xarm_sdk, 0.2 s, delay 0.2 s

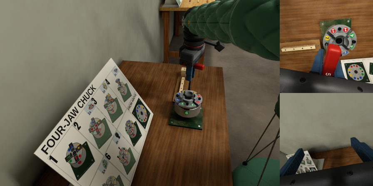R 551 -456 1308, 94 16 -29, 4 -93 -37, 110. L 561 -89 995, 0 -1 -100, 56 83 0, 15. Camera 711 543 1416, 6 -79 -61, -100 -2 -8
right.set_servo_cartesian([551.4, -456.5, 1307.8, -128.6, -61.9, -45.1])
right.set_gripper_position(850)
left.set_servo_cartesian([560.9, -88.6, 994.7, -179.7, 0.5, 146.1])
left.set_gripper_position(114)

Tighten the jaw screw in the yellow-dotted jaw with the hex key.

right.set_servo_cartesian([551.6, -456.2, 1307.7, -128.7, -61.9, -45.1])
left.set_servo_cartesian([559.9, -89.1, 994.2, -179.4, 0.4, 91.1])
left.set_gripper_position(2)
